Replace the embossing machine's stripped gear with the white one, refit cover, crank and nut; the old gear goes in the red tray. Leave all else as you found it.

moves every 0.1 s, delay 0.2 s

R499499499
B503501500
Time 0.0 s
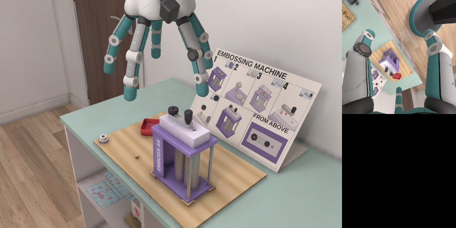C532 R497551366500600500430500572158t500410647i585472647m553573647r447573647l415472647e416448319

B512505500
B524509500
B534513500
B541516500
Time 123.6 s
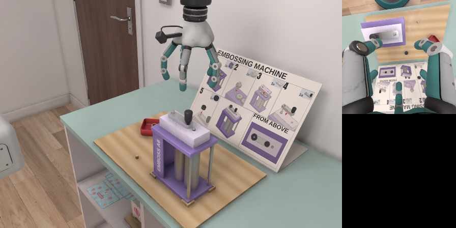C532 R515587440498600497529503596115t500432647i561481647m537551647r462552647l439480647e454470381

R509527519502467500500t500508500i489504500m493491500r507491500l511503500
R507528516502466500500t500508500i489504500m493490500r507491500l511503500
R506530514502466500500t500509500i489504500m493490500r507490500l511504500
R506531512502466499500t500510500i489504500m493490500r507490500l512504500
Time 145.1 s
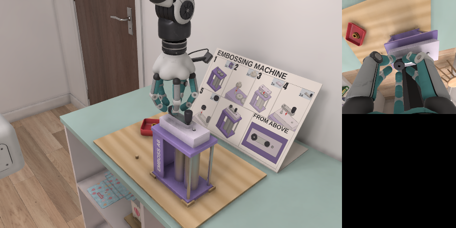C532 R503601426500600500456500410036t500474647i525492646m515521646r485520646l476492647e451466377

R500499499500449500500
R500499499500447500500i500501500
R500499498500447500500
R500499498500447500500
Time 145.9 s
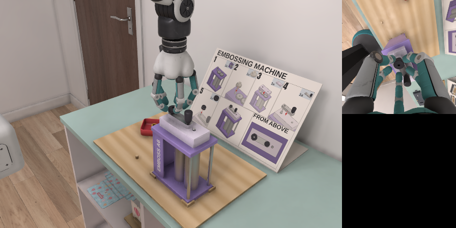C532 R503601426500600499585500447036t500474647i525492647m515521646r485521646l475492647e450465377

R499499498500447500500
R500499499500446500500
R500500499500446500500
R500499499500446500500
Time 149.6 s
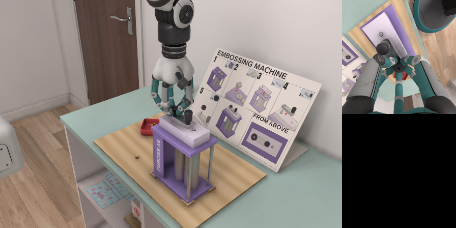C532 R503604426500600500434500575023t500481646i518494646m512515646r489516646l482495646e452467378

R500498499500554500500
R500499499500554500500
R500499498500554500500
R500499498500554500500
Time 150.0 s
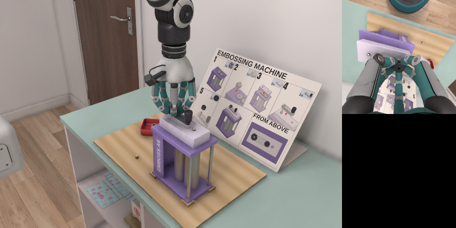C532 R503604426500600500507500600022t500481646i518494646m511515646r488515646l482494646e452467378

R500499498500555500500
R500499498500555500500
R500499498501554500500
R500499498501554500500
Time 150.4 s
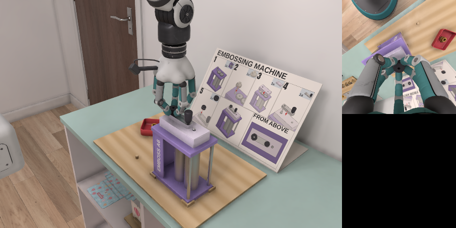C532 R503604426500600499577500564022t500481646i518494646m511515646r488515646l482494646e452467378

R500499498500554500500
R500499499500554500500
R500499499500555500500
R500499498500555500500
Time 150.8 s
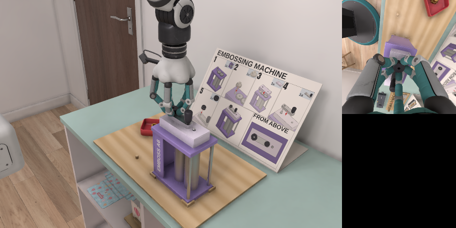C532 R503604426500600500600500491022t500481646i518494646m511515646r488515646l482494646e452467378

R500499498500554500500
R500499498500554500500
R500499498500554500500
R499499499500554500500
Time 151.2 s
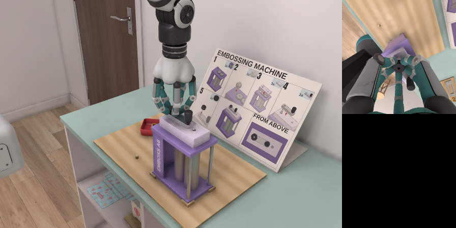C532 R503604426499600500563500422022t500481646i518494646m511515646r488515646l482494646e452467378

R499499499500555499500
R500499498500554499500
R500499498500546500500m490490493r510489493l514502493
R500499499500536500500
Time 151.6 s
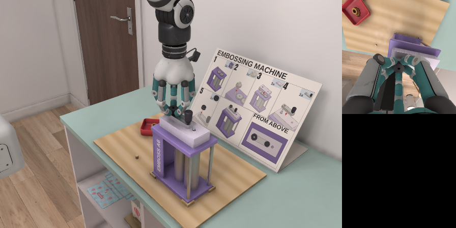C532 R503604426500600500488500401022t500481646i518494646m511515646r488515646l482494646e452467378

R500499499500522500500
Rt500509496i487504493m492491494r509490493l512502494
Rt500507497i490503495m493493495r507492495l509502495
R500499499500500500500
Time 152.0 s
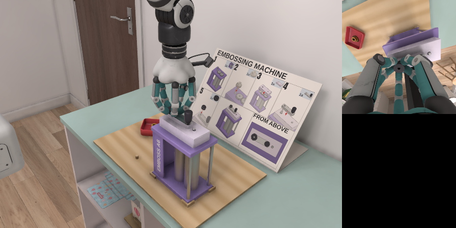C532 R503604426500600500446500416023t500481646i518495646m511516646r488515646l482494646e452467378

hold
Rt500506497i491503496m494494496r506493496l508501496
Rt500502499i496501499m498497499r503497499l504501499
Rt500499500i501500500m501500500r500500499l500500501
Rr500501500l499500500
Rm500501499r500501499
Rt500499499i501500499r500501499l499499499
R499499498t500497500i502499500m501502500r499502500l498499500
Rt500495500i504498500m502504500r497503500l496498500
R500498498501499500500t500497500m502503500l497499500
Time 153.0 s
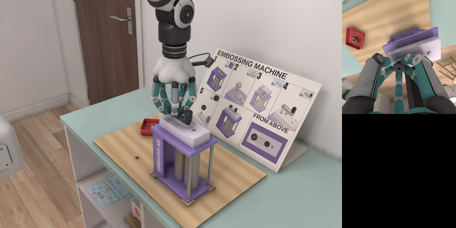C532 R503604426500600500446500416027t500479646i520494646m512518646r487518646l480494646e452467378

R500494499501496500500t500498500i503499500m502502500r498502500
R500489499500491500500l498500500
R500490499500479500500
R500495499500467500500
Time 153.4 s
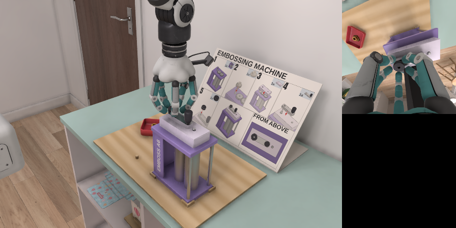C532 R503602426500600500449500414035t500475646i524492646m514521646r485520646l477492646e451466377

R500499498500456500500
R500500498500450500500
R500500498500447500500
R500499499500447500500
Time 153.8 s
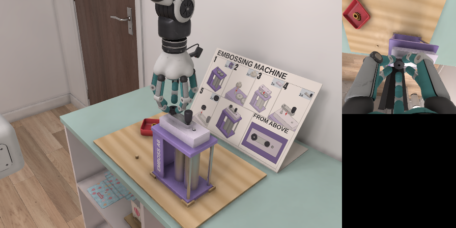C532 R503601426500600500500500400035t500474646i524492646m515521646r484520646l475492646e450465377

R499499499500447500500
R499499499500446500500
R500499499500446500500
R500499499500446500500
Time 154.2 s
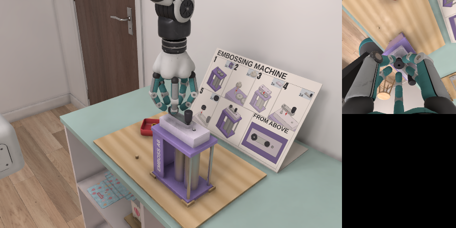C532 R503601426500600500570500429035t500474646i524492646m515521646r484520646l475492646e450465377

R500499498500447500500
R500499498500447500500
R500499498500446500500
R500499499500446500500
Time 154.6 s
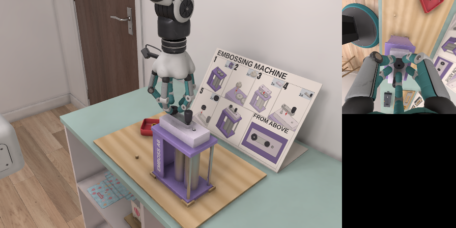C532 R503601426500600500600500500035t500474646i524492646m515521646r484520646l475492646e450465377

R500499499500447500500
R500499499500447500500
R500500499500446500500
R500499498500446500500
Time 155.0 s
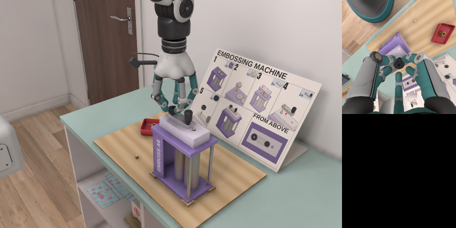C532 R503601426500600500571500571035t500474646i524492646m515521646r484520646l475492646e450465377

R500499498500447500500
R499499499500447500500
R499499499500446500500
R500499499500446500500
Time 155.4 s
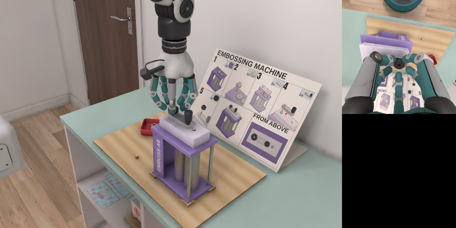C532 R503601426500600500500500600035t500474646i524492646m515521646r484520646l475492646e450465377

R500499498500447500500
R500499498500447500500
R500499499500446500500
R500499499500449499500
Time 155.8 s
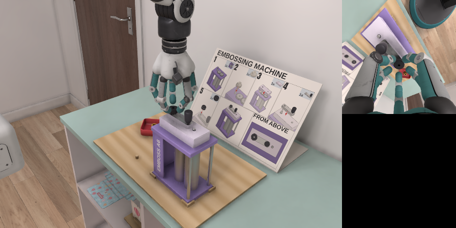C532 R503601426500600500429500570035t500474646i524492646m515521646r484520646l475492646e450465377

R499500499500455500500
R499503498500467500500
R500508498500480500500
R500508499501490500500
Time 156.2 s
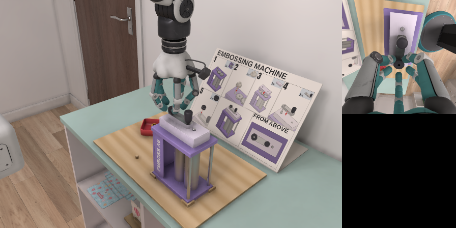C532 R503601426500600500400500508035t500474646i524492646m515521646r484520646l475492646e450465377

hold
hold
R500499498
hold
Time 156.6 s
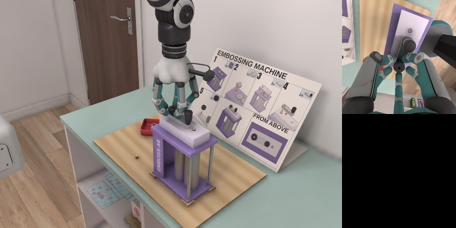C532 R503604426500600501400500495035t500474646i524492646m515521646r484520646l475492646e452467378

hold
Rt500502500i498501500m499499500r502499500l502500500
Rt500505500i495501500m497496500r504496500l505501500
R500499498499501500500t500508500m495493500r505493500l508502500
R500499498499502500500t500504500i495501500m498496500r503496500l504501500
R500499499500504500500t500504500i495502500m497496500l505502500
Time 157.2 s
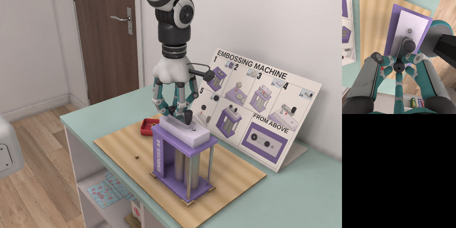C532 R503604426500600500400500495030t500478646i522493647m513519646r487519647l478493646e452467378

R500499499501507500500t500501500i497501500m499499500l501500500
R500499499500516500500t500505498i495502497m495494497r504493497l507502497
R499500499500526500500t500508496i490504494m492490494r507489494l511503494
R499500499500539500500
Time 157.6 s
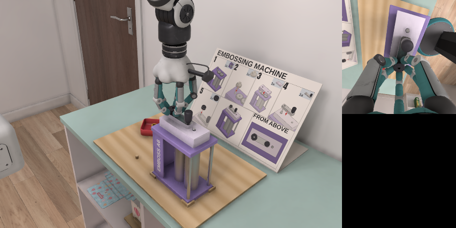C532 R503603426500600500400500504025t500480647i519494647m512516647r488518647l480494647e452467378

R500499499500549500500t500508496
R500499499500553500500t500509495i489504494m492491493r507489493l511504494
R500499499500554500500t500510495i488504493m490489492r508488493l513504493
R500499499500555500500t500511494i486505492m490488491r508487492l514504492
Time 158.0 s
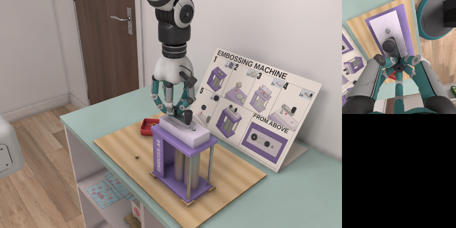C532 R503604426500600500420500560023t500481647i518494646m512515647r489516647l482494646e452467378

R500499499500555500500
R500499499500554499500
R500499498500554499500m490489492
R500498498501554500500
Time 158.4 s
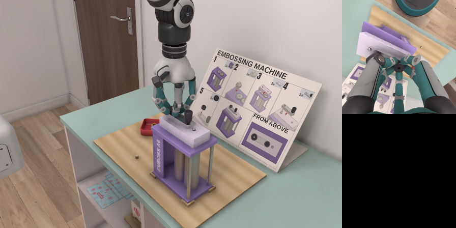C532 R503604426500600500487500599022t500481646i518494646m512515646r489516647l482494646e452467378

R500498499501554500500
R500499499500555500500
R500499499500555500500
R500498499500554500500
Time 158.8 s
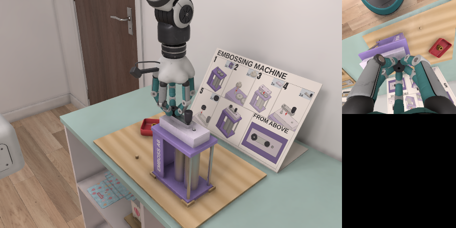C532 R503604426500600500562500579022t500481646i518494646m511515646r489516647l482494646e451467378

R500498498501554500500
R500499498501554500500
R500498498500555500500
R500498499500555500500i486503492l513505492
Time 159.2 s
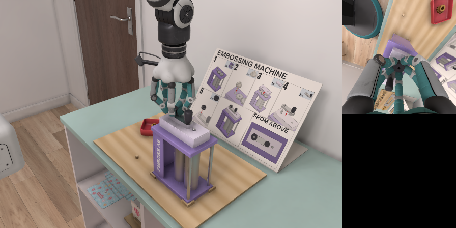C532 R503604426500600500599500510022t500481646i518494646m511515646r489516647l482494646e452467378

R500499499500554500500
R500498498501554500500
R500498498500554500500
R500498498500554500500
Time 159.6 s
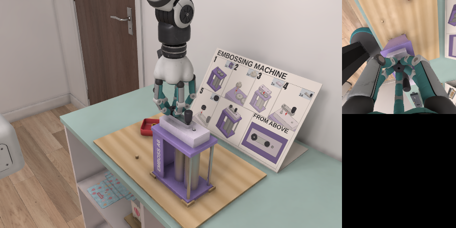C532 R503604426500600500577500436022t500481646i518494646m511515646r489516647l482494646e452467378

R500498499500554500500
R500498498500555500500
R500498498500554500500
R500498499500547499500
